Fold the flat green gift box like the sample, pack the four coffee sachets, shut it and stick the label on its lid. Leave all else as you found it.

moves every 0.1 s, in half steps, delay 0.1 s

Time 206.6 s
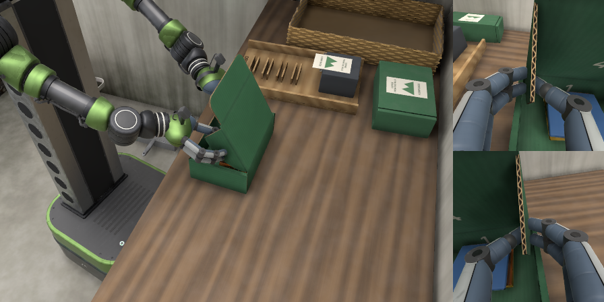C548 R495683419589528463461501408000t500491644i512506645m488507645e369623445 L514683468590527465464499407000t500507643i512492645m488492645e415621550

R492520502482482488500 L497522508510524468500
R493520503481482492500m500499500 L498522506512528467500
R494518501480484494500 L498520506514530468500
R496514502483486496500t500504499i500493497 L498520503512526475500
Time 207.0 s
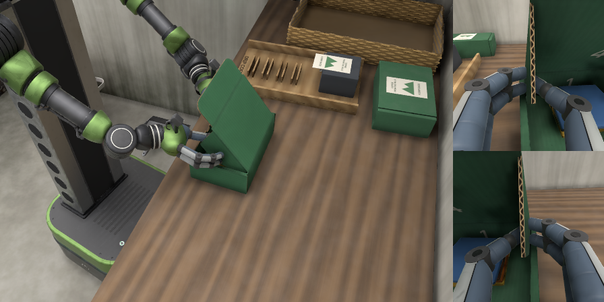C548 R493686418594517469470494405000t500491644i512506645m488507645e372623444 L513686469588512454453511412000t500507643i512491644m488492645e417622546

Rt500501500i500499500m500500499 L499522502508518484500
R490504508t500499500i500501500m500502500 L500520500m500501500
R474496514t500498499i500502500m500504500
R455492520t500496499i500502499m500505500
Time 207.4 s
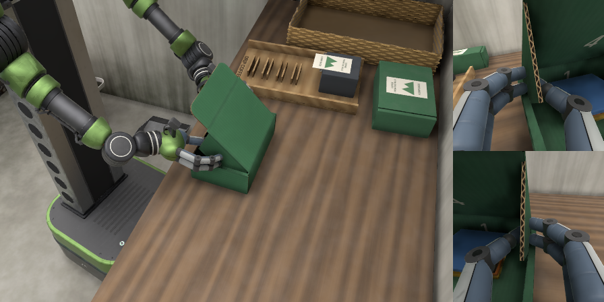C548 R493688419596514474475488404001t500490645i512509646m488507644e374623443 L513689469583504445445521419000t500508643i512490644m488493644e421623542

R443492524t500492500i500508499m500508500 Lm500505498
R438474523493496503500t500492501i500510500m500508501
R436444520480488508500t500493501i500510500m500508501
R442414514466482518500t500494501i500507501m500507502
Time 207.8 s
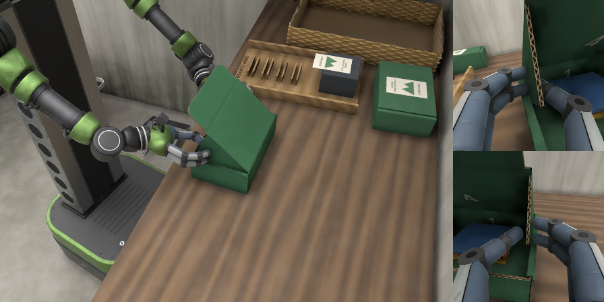C548 R483685423596514475477486404017t500482644i512517646m488516645e361623449 L513689469583504444445521419000t500509643i512491644m488494644e422623542

R450394510456478526500 Lm500503499
R464386510451478530500t500496501i500503501m500505501
R477386513449476533500 L498504499
R490394525449476536500t500496500i500503500m500504500
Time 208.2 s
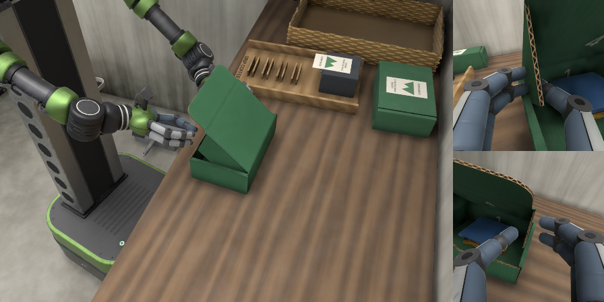C548 R476670425596521482491464407027t500477645i512522646m488521646e350620456 L513689469583504444445521419000t500509643i512491644m488494645e422623542

R501404537449476536500 L498504499502500501500
R515414546449476536500t500497500i500503500m500503500
R529424553449478536500
R545436559448480535500t500497500i500503500m500503500
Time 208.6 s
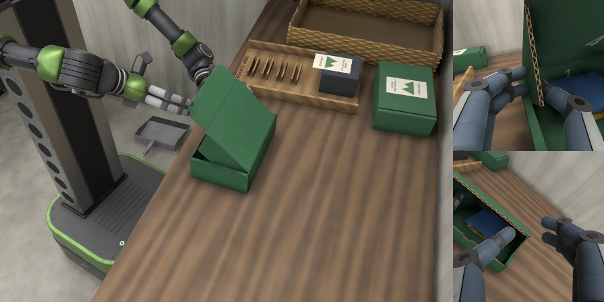C548 R476652432591539488517436425035t500473645i512525647m488525647e347620452 L513689469583504444445521419000t500509643i512491644m488494645e422623542

R558448564446482533500
R568462563446484533500t500497500i500503500m500503500
R572474561446486533500
R572486558446488533500t500499500m500501500 Li500512496m500502499
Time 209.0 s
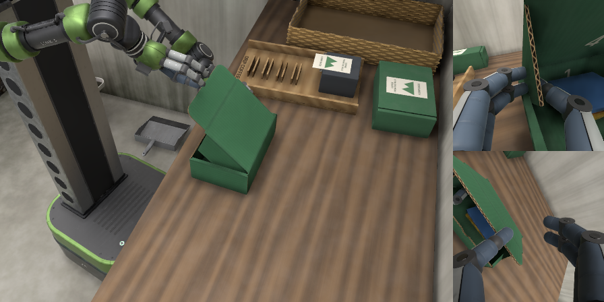C548 R485644443584552483538422450041t500470646i512528647m488528647e365623445 L513689469583504444445521419000t500509643i512491644m488494645e422623542

R570496557447488532500
R555500547458492527500
R533500530474494516500
hold
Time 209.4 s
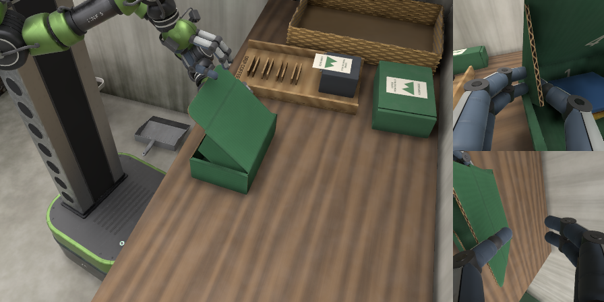C548 R496644452575560472554420476042t500470646i512529647m488529647e384622448 L513689469583504444445521419000t500509644i512491644m488494645e422623542

hold
R497500498500500500500
hold
R494504501
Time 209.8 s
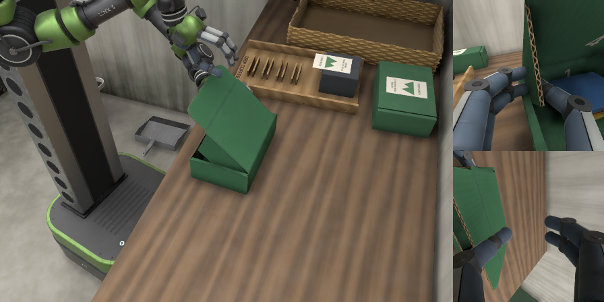C548 R497644452574560471556420478042t500470646i512529647m488529647e385622448 L513689469583504444445521419000t500509644i512491644m488494644e422623542

R476522510 Lt500492496m500501500
R456542519502500501500
R451558520502500504500
R457564514504500505500
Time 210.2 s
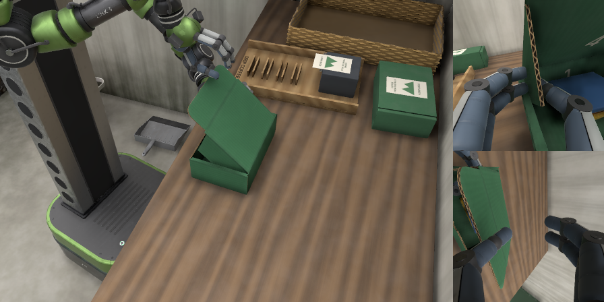C548 R493648454574561471556420478042t500470646i512529647m488529647e379623447 L513689469583504444445521419000t500509644i512491644m488494645e422623542

R472564510503500507500
R484562506504500508500
R496562499503500509500
R505560496503500509500t500496501
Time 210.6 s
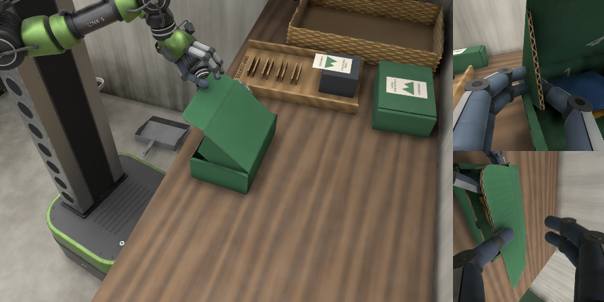C548 R488659456572564472560423476039t500473645i512529647m488529647e376623446 L513690470583504444445521419000t500509644i512491644m488493645e422623542

R513558492502500508500t500495501
R518554491503500507500t500494501
R528550487503500507500t500493501
R532544485503500507500
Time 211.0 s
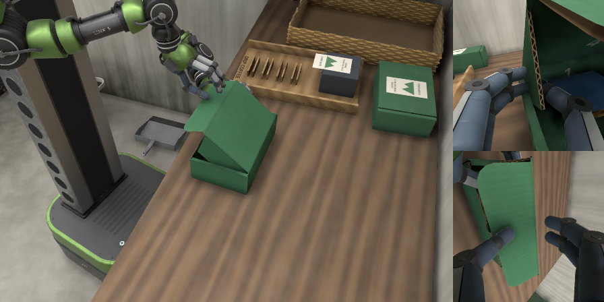C548 R489667456569567473563426475039t500473645i512529647m488529647e379623447 L513690470583504444445521419000t500509644i512491644m488493645e422623542

R537540484t500493502
R538532482504500505500t500492502i500502500m500502500
R524520490505500513500
R505506496510500521500i500501500m500501500 L498500499
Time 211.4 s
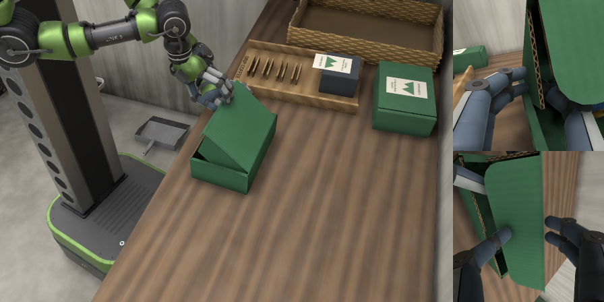C548 R495674453566570474566429474045t500467646i512529647m488529647e385622448 L513690469583504444445521419000t500509644i512491644m488493645e422623542

R485496504509500526500t500499500 L498494499
R476488508509500523500 L497488501t500493497i500509497m500501500
R478488507506500516500t500501499i500498500m500498500 Lt500498499i500503499m500500499
Rt500508498i500493499m500494499 L498490499t500501500i500499500m500499500
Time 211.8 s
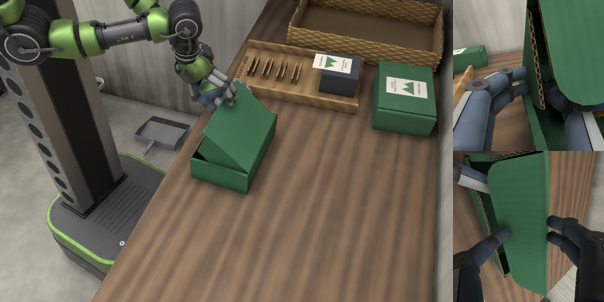C548 R494674453556580478574439471050t500464646i512532647m488532647e390621448 L513689469583505444445521419000t500510644i512492644m488493645e421623542

Rt500514497i500489498m500490498 Lt500502500i500497500m500497500
Rt500515496i500487497m500488497 Lt500502499i500496500m500496500
R497500501t500511498i500490498 Lt500503499i500495500m500495500
Rt500506499i500492499m500492499 Lt500506500i500493501m500491501
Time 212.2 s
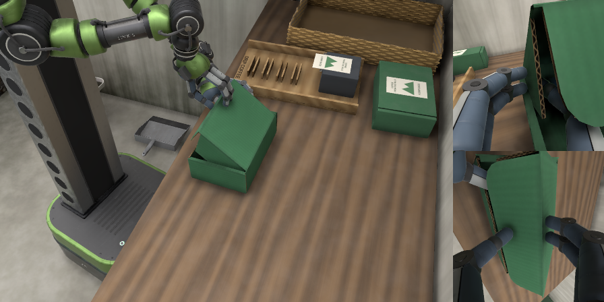C548 R493673454553582479576443470037t500473644i512527646m488527646e391621448 L513688469583505444445521419005t500512644i512489644m488491645e420623543

Rt500501501i500496500m500496500 Lt500506502i500494502
Lt500505502m500494502
Rt500499501 Li500497501m500496501
Rt500499501m500499500 L493498503
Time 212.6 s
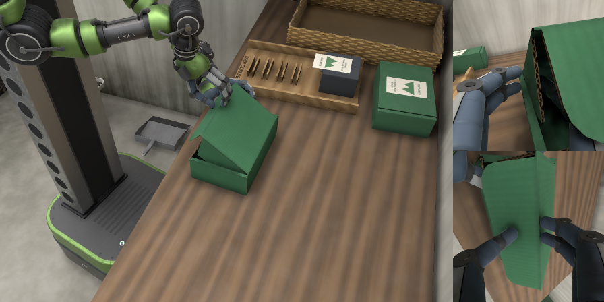C548 R493673454553582479576443470028t500477644i512523646m488522646e391621448 L513688469583505444445521419019t500519645i512483646m488483646e420623543

Rt500498501i500499500 L474498509t500501500
Rm500500501 L454496517
L437496525
Rt500494501i500507501m500507501 L436494527502502501500m500501500
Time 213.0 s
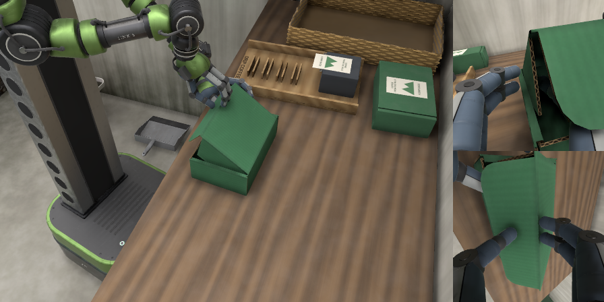C548 R493673454553582479576443470029t500476644i512522646m488522646e391621448 L509688471583505444445521420022t500520645i512481646m488481647e415622546

Ri500507500 L452490528503510509500
L474486528508518517500
Rt500495501i500504500m500504500 L493486529512524525500t500496499i500502500m500503499
L498488528514528529500t500499500i500501500m500501500
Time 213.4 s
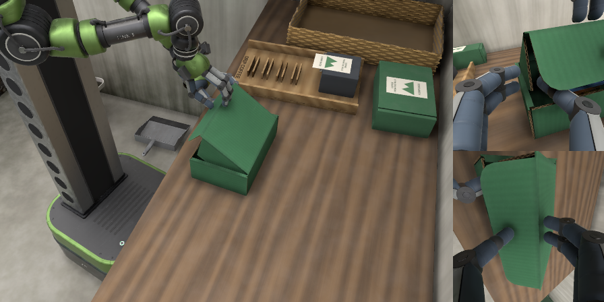C548 R493673454553582479576443470039t500472645i512528646m488528647e391621448 L501687475580509441440520423021t500520645i512481646m488482647e409620547

Rt500496501 L502488526515528532500t500497499i500502500m500502499
Rt500496500 L504490527515528532500t500495498i500504499m500504499
L506490523516528530500t500501501i500500501m500499501
L507492522514528529500t500502501
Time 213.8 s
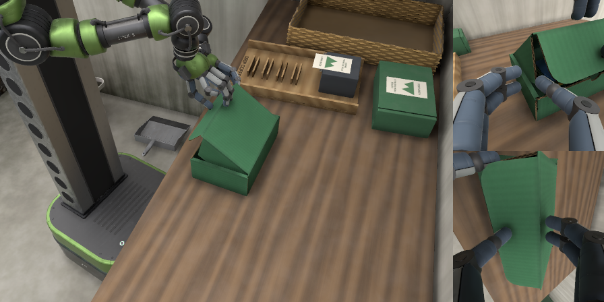C548 R493673454553582479576443470045t500468646i512530647m488530647e391621448 L501685480564530429424513437014t500516644i512484646m488485646e407621541

Rt500499500 L508492517514526529500m500498501
L511492512512524525500
L512494508510520521500
Rt500501500 L514496505508516517500
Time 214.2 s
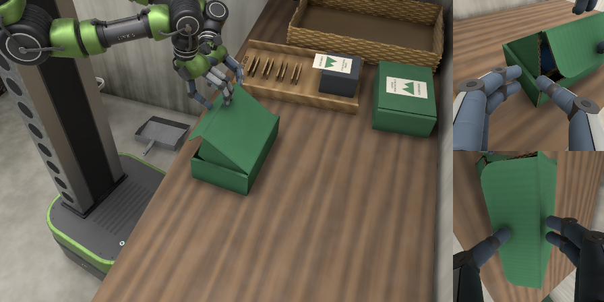C548 R493673454553582479576443470046t500467645i512530647m488530647e391621448 L503684482547544424414505450019t500518645i512482647m488483647e415622539

L518498502i500501500
L523502498503506507500
Rt500501501 L538514487
Rt500501501 L553524475
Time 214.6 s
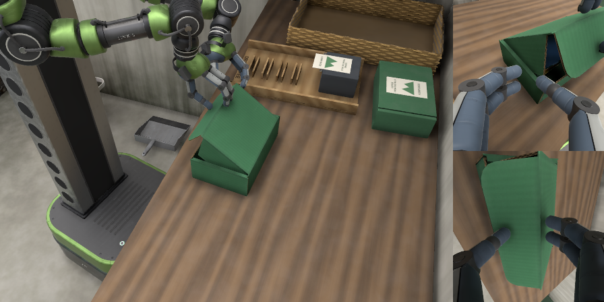C548 R493673454553582479576443470045t500467645i512530647m488530647e391621448 L506685483539549422411500455018t500518645i512483647m488483647e422623539

Rt500502500 L551526467
L540522466
L522518474
L511516483
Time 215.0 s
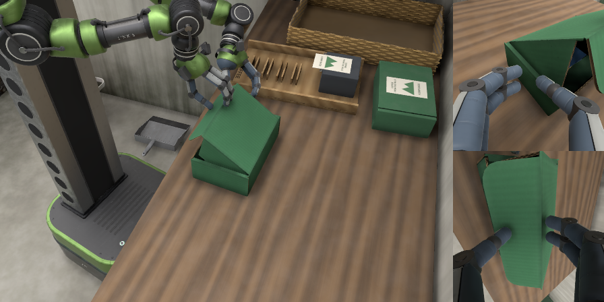C548 R493673454553582479576443470044t500469646i512530647m488530647e391621448 L514688478539549422410500455018t500518645i512483647m488483647e431623538

L504516491
L501516496
L498514499
Rt500499500 Lt500500501
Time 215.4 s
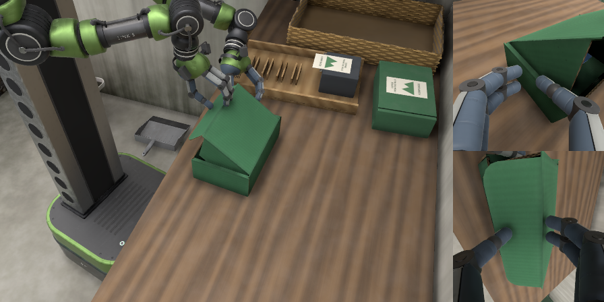C548 R492673454553582479576443470043t500470645i512530647m488530647e391621448 L515691476539549422410500456018t500518645i512483647m488483647e435623538

hold
hold
hold
R517512492500504500500t500501500i500499500m500499500
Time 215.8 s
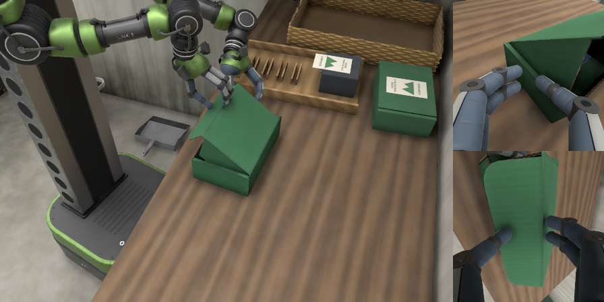C548 R492673454553582479576443470043t500470645i512530647m488530647e391621448 L515691476538548421410499456018t500518645i512483647m488483647e435623538

R532524485500506500500t500502500i500497500m500497500
R533528484500506500500t500503499m500497499
R525526488t500508499i500495499m500494499
R513524495t500513497i500492498m500492498 Lt500501501
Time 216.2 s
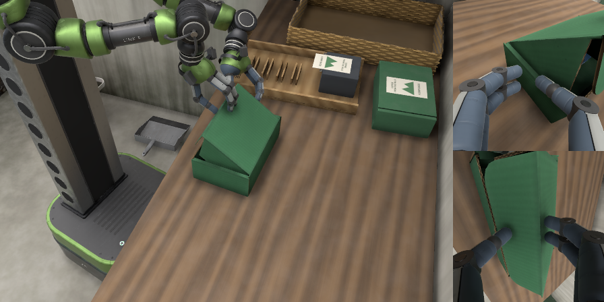C548 R497677452553582477575443468040t500470645i512528646m488528646e395620448 L515691476538548421410499456018t500518645i512483647m488483647e435623538

R505526496499500497500t500511498
R500532500497500491500t500504499i500498500m500498500
R493538503495500487500t500501500
R488540504493500486500i500501501 Lt500501501
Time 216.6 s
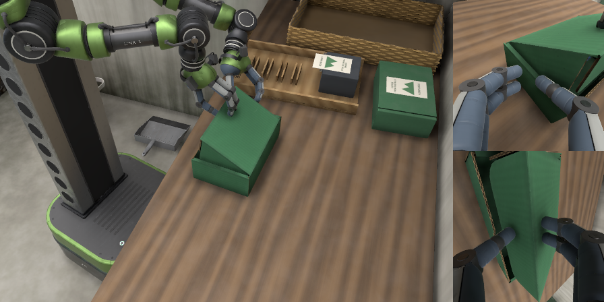C548 R497681452555580476574440468034t500474644i512524645m488524645e395620448 L515691476539548421410499456018t500518645i512483647m488483647e435623538

R484536506493500486500
R480528508498500496500t500501500
R473520511504500508500t500500499m500500499
R473516511507500514500t500499500i500500499m500500499
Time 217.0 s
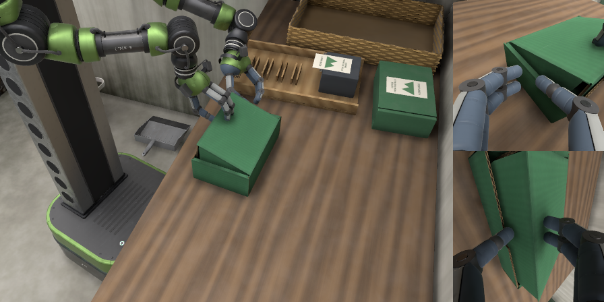C548 R494686453560576474570435470038t500472645i512528646m488527646e389621448 L515691476539548421410499456018t500518645i512483647m488483647e435623538

R473518511507500514500t500499500i500498499m500498499
R477524509505500513500t500498500i500499499m500499500
R481528507505500511500t500494500i500504499m500504500
R487530505t500493501i500506500m500506500
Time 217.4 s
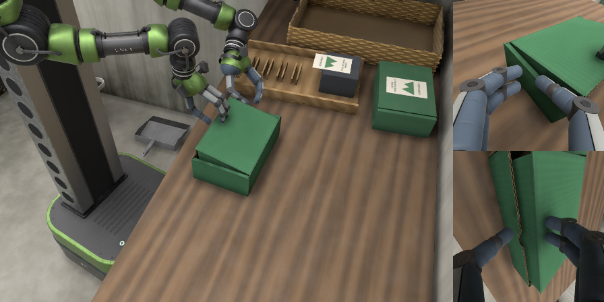C548 R490690455553582477575442467043t500470645i512530646m488530646e390621448 L515691476538548421410499456018t500518645i512483647m488483647e435623538

R491532503503500507500i500506500m500506500
R494532501m500504501
R497530501t500498500i500502500
R500520500i500501501
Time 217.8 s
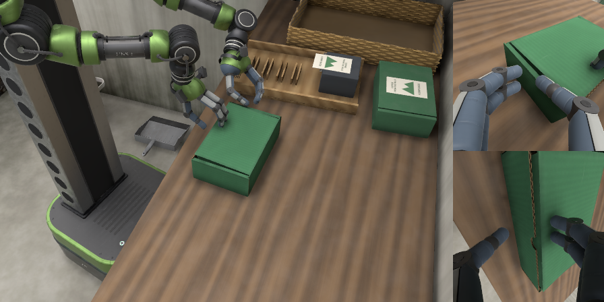C548 R488695456551583478577445467055t500465645i512536646m488537647e390621448 L515691476538548421410499456018t500518645i512483647m488483647e435623538

hold
Ri500500501m500499500
Ri500499501
R501502498m500498500
Ri500498500
Rm500497500
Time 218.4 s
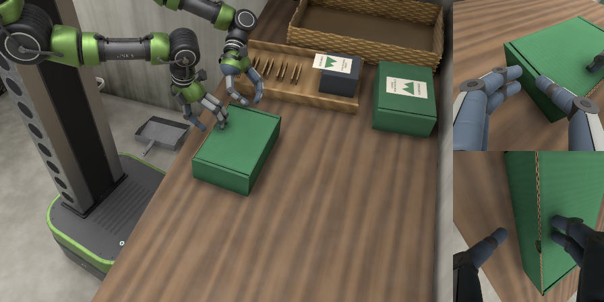C548 R488696456551583478576445467056t500464645i512537647m488537647e391621448 L515691476538548421410499456018t500518645i512483647m488483647e435623538

Ri500497500
R501490498 L498506506
R500470500m500497499 L498492521
R503456492505510503500t500502500 L512490539514498490500t500501501
R506450480511528502500t500507499i500496499m500496499 L532494560528498473500
